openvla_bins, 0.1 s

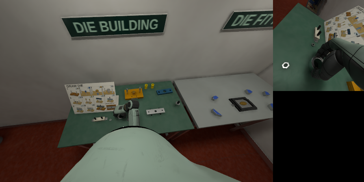R -148 235 850, 0 62 79, -97 -18 14, 50, tips 20 21 149, 31 90 150, 8 90 150, -14 48 75. Base. Head -6 52. Camera 846, 0 -61 -79

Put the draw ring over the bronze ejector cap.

128 128 128 128 128 128 76 128 128 128 128 128 128 128 128 128 128 128 127 128 128 128 128 128
